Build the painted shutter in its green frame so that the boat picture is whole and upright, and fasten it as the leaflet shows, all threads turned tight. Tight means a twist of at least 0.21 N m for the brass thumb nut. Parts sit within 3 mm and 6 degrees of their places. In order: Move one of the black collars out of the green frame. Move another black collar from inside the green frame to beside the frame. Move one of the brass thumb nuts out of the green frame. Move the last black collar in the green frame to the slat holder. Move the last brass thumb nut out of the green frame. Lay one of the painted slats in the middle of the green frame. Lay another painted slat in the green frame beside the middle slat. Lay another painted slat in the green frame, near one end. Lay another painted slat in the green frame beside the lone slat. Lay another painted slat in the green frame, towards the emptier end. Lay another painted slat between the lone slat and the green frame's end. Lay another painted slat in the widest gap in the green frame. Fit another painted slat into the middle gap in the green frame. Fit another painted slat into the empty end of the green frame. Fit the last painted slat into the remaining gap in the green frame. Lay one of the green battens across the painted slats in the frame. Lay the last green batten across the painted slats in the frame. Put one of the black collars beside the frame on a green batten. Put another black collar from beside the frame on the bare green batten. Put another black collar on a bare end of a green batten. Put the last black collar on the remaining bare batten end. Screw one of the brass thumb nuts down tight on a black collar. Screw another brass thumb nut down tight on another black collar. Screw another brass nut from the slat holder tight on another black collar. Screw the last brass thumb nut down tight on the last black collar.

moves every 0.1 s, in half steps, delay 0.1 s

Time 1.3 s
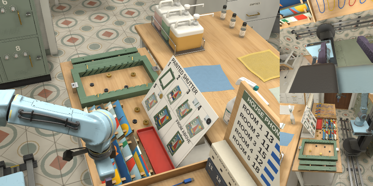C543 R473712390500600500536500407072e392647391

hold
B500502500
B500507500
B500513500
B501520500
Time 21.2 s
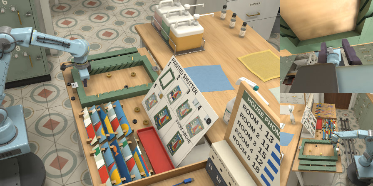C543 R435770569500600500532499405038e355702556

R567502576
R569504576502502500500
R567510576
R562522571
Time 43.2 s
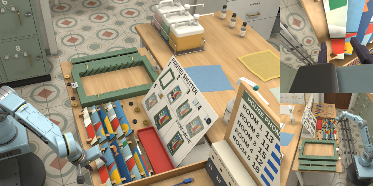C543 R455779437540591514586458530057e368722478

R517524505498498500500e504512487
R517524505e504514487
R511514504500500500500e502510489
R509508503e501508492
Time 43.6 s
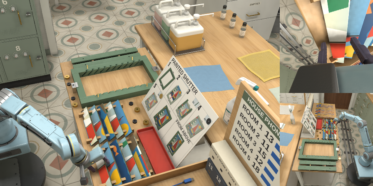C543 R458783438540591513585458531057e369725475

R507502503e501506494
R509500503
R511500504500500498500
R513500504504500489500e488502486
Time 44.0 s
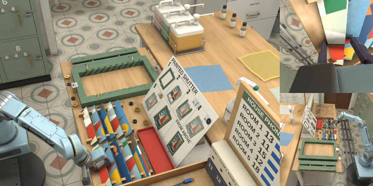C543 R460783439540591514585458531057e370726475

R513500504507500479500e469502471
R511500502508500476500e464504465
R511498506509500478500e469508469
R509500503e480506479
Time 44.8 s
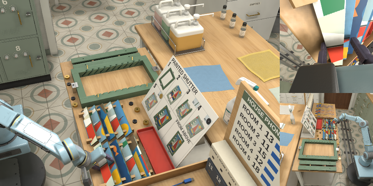C543 R463783440556581519576441527057e363727467

R500500500
R500500500500500500460
R500500500500500500460
R500500500500500500460
R500500500500500500460
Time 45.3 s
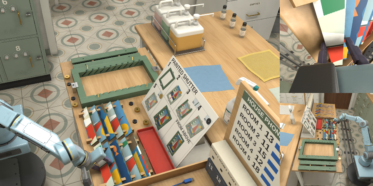C543 R463783440556581519576441527040e363727467

R500500500500500500490
R500500500500500500490
R507494503500500500490
R517484507500500498500
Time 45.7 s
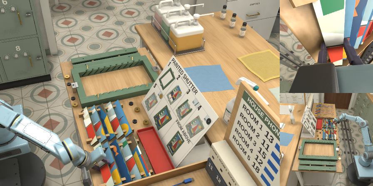C543 R463783440556581519576441527039e363727467

R524470510501500496500
R522460509503500493500
R515458528503500493500
R509468567
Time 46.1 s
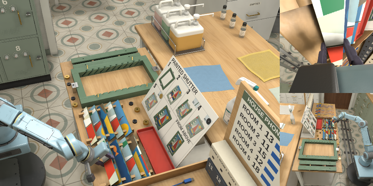C543 R468775442559579520574438526039e365728468

R506480596
R505492607
R503498605
R503498605502500500500
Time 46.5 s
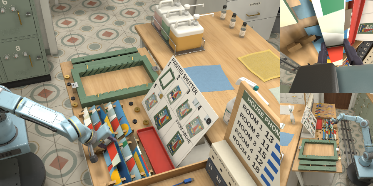C543 R469772466559578520574437526039e362717480

R505498603
R505500603
R503500607500502500500
R503500603
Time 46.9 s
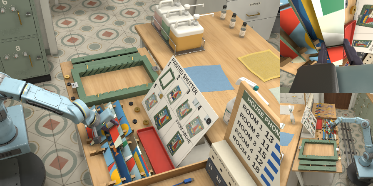C543 R470772489559578520574437525039e362710491

R505500605
R505500605502500500500
R505500605
R505500605
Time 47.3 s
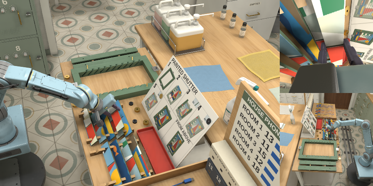C543 R471772512560578521574437524039e363706502

R505500605
R503500603500502500500
R503500605
R505498605
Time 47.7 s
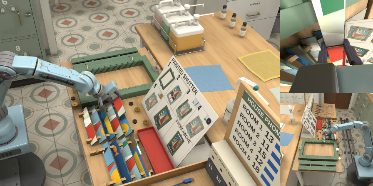C543 R472772536560578521574437524039e365704515

R505498603502500500500
R505500605
R505500603
R505502605500502500500
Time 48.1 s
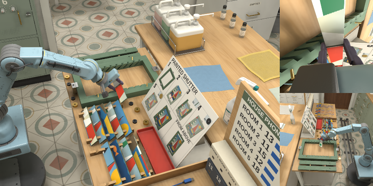C543 R473772556560577521574437523039e367704524

R502506601
R504510599
R503514581502500500500
R503516554
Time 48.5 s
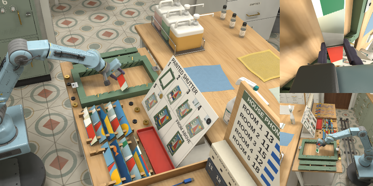C543 R474774580559578521574437522039e372707540

R502510526
R500504510
hold
hold
hold
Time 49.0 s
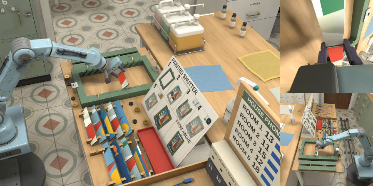C543 R474775583560577521574437522039e373708542

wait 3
R502502498500502498500
R501506494501502496500
R499506492
R496508490
R495508493500500500500
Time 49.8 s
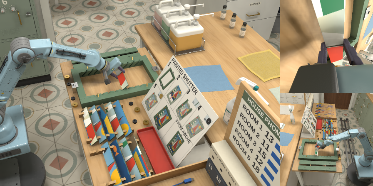C543 R474776582562576521573435521039e372707543

R491510495
R489510494498498500500
R487512494496494499500
R487514494496496499500
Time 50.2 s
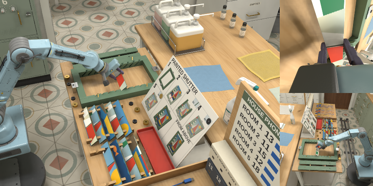C543 R472778581562576521572435523039e370706541

R487512496496498501500
hold
hold
hold
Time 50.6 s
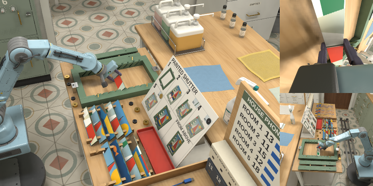C543 R470780580561576521572435526039e370706541

R500502500
R500502500500500500518
hold
hold
hold
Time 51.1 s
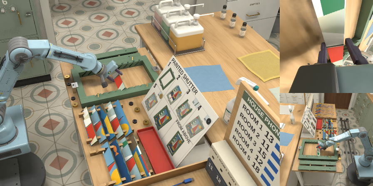C543 R470780580561576521572435526057e370706541

hold
hold
R498500498
R487506496497500507500
R478512491494500515500
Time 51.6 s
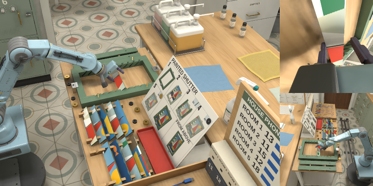C543 R469780580561577521572436526057e369706541

R478512491491500522500
R479506493490500528500e507506507
R479496495492500526500
R481482495493500519500
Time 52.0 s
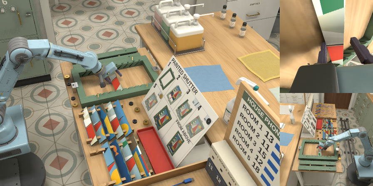C543 R464782578546587516582451529057e370706542

R480468491496500511500
R480456487
R477448461
R477450435
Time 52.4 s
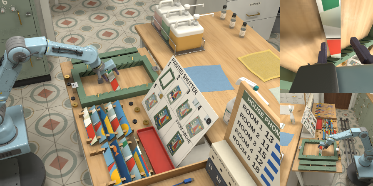C543 R460776576540591514585458530057e367704541

R474464413
R473482407
R470492404
R470498404
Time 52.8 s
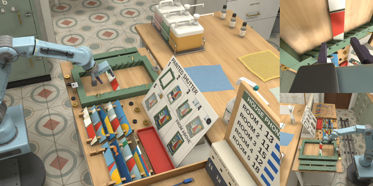C543 R454768556540590514585457530057e355698531

R470500404
R472500403
R472500403
R470502402
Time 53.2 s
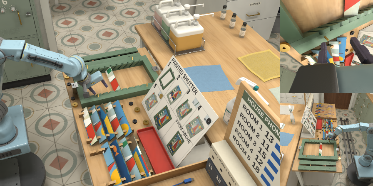C543 R448767538541590514585457530057e349696526

R470500404
R472502403
R472508403
R471516408
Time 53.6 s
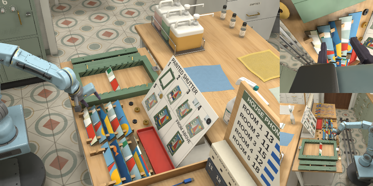C543 R441768516540590514585457530057e344695522

R475534419
R481548432
R488544453
R492532475
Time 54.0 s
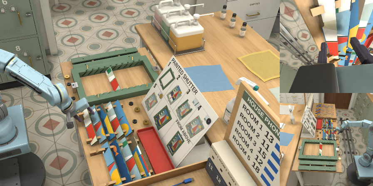C543 R436774498540590514585457530057e344696516

R496518490
hold
R500500500
hold
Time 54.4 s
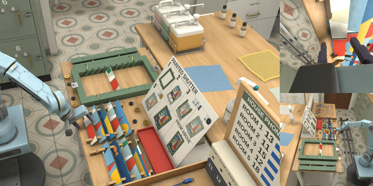C543 R435779494540591513585458530057e346696514

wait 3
R511508502500500502500
R519518505
R519520505
R513512504
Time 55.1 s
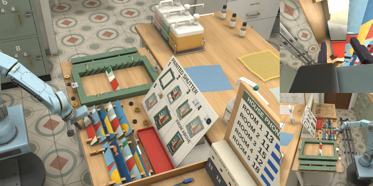C543 R437781495539591514586458530057e348697513

R509508503
R507504503
R509500503
R511500504500500498500
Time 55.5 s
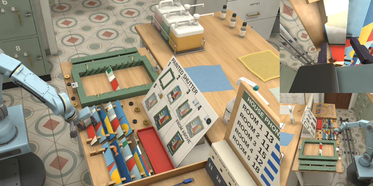C543 R439783495539591514586458530057e350698512

R511500504504500489500
R513498504509500478500
R513498504508500476500
R511498504507500479500e483502472
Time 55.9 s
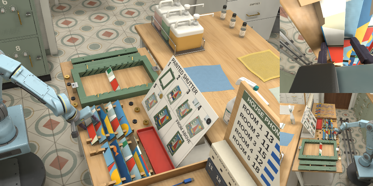C543 R442783496549586517581448528057e349698510

R507498503504500487500
hold
hold
hold
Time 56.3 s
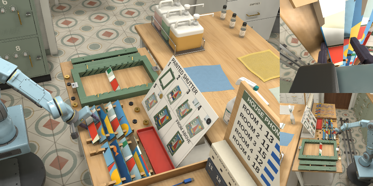C543 R443782497555581519577442527057e347699507

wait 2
R500500498500500500460
R500500500500500500460
R500500500500500500460
R500500500500500500460
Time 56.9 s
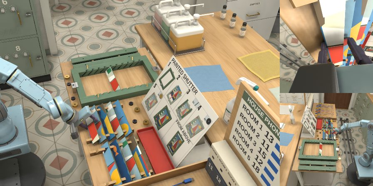C543 R443782497555581519577442527040e347699507

R500500500500500500460
hold
hold
hold
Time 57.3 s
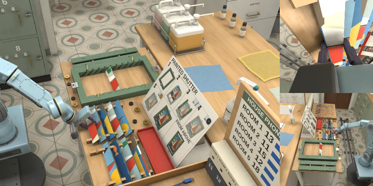C543 R443782497555581519577442527039e348699507

R506494501
R517484507502500498500e503502491
R524470510501500496500e498502488
R521458507503500493500e491500493
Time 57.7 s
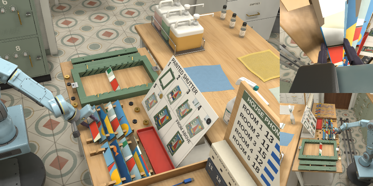C543 R446779498556580519576440527039e348699506

R518450525503500493500e489494510
R518444558
R520454588
R523472602502502500500
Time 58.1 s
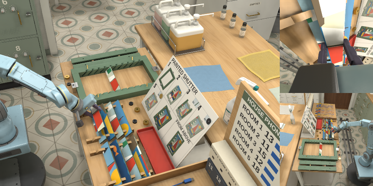C543 R450769507559578520574438526039e346697509

R523490606
R524496608
R523498606
R524498608502502500500
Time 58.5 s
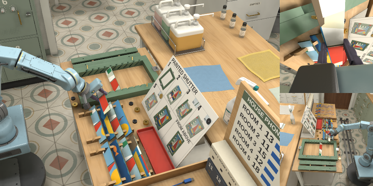C543 R456766533559578521574438525039e350697520

R524498608
R523500606502502498500
R524502608
R524506608502502500500
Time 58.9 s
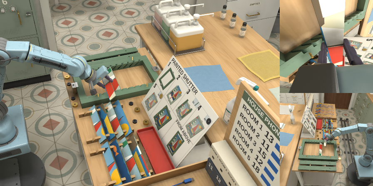C543 R461767557560578521574437523039e356698529

R523514602
R522526596
R516532572
R509530545
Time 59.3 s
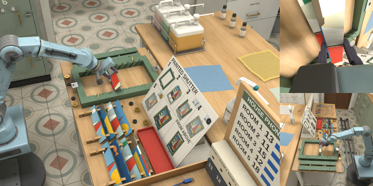C543 R466772577559578521575437522039e364702540

R504520522502500500500
R501510508
hold
hold
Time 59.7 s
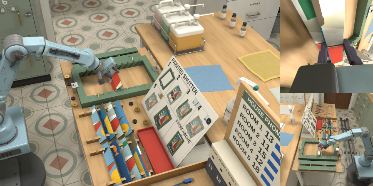C543 R467774580559577522574437522039e365704542

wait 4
R499506496500502498500
R499510494501504496500
R497510492
R496508490
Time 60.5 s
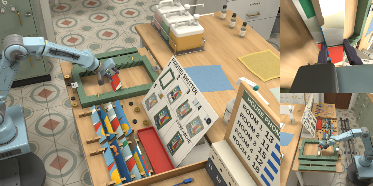C543 R466776579561576521574435520039e365703542

R495508493500498500500
R491510495498498500500
R489512494498498500500
R487512494498496498500
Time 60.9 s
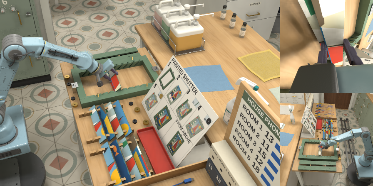C543 R465777578561576521573435522039e364703541

R487512496496496499500
R487510496498498500500
R491506497
hold
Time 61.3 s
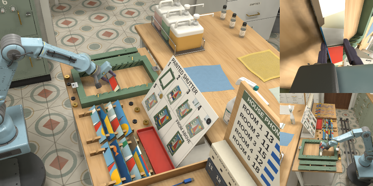C543 R462780577561576521572435525039e363702541

hold
hold
R500500500498500500518
hold
hold
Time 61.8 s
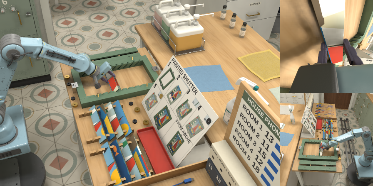C543 R462780577561576521572435525043e362702541

hold
hold
hold
R494504499499500504500
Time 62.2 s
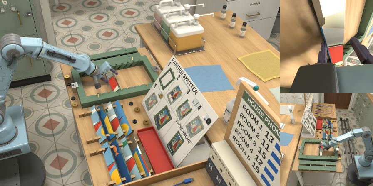C543 R462780577561576520572436525057e362702541

R483510495498500511500
R476512492495500517500
R478510491490500526500
R481502495490498526500
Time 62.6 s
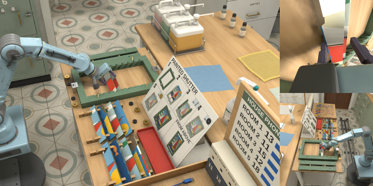C543 R458782576553583518578444527057e362702540

R481490495493500521500
R481474493494500515500
R481462493
R486452474
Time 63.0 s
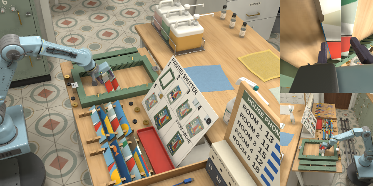C543 R453777574541590513585457530057e361701540

R497448444
R507456418500500502500
R508474403
R509488397
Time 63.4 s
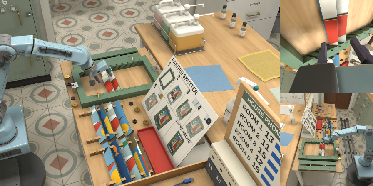C543 R453768561540591514585458530057e357699535

R510496399
R509498397
R510500397
R509502395
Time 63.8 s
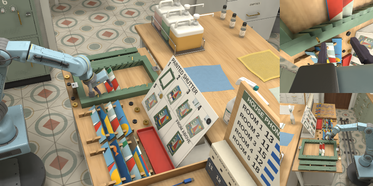C543 R455767535540591514585458530057e356699525

R509502395
R510500399
R511500397
R510500397
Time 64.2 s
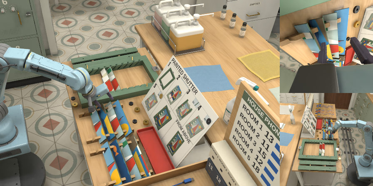C543 R458767512540591514585458530057e358701517

R509500397
R510500397
R511500397
R509500395
